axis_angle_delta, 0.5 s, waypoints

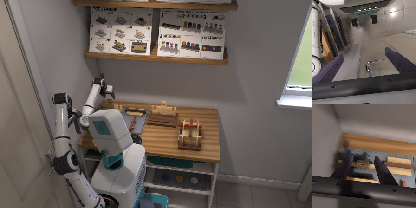R 380 -676 160, 4 -57 -82, -100 -7 -1, 64. L 304 -29 315, 0 0 -100, 0 100 0, 128. Base. Camera -367 827 1242, 20 -79 -58, -97 -24 -1

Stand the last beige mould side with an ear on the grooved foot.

right position: 0.0 -0.1 -4.6
left position: 0.0 0.0 0.0
base: 0.0 0.0 0.0
